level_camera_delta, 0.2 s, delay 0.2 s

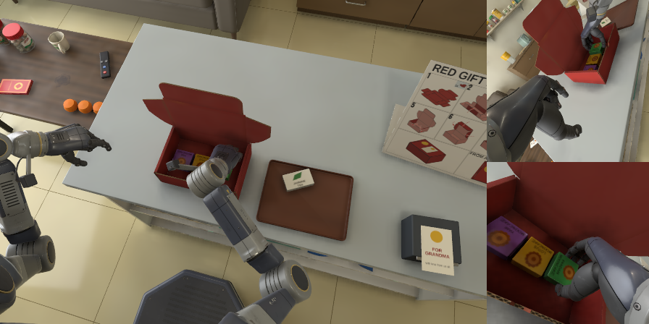R -103 914 373, 0 100 0, 26 0 97, 54, tips 15 13 124, 21 82 125, 4 82 126, -12 82 121, -27 78 109. L -439 798 368, 13 99 7, -86 15 -49, 41, tips 15 -8 124, 15 -85 125, 7 -44 74, -10 -40 66, -21 -39 59. Base. Camera 952, -4 92 39, 100 4 0

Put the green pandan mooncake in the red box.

R500508500500500500485t500508499i500496500m500497500r500499500l500500500 L500500500500500500499t500500500i500500500m500501499r500500500l500500499 B500500500
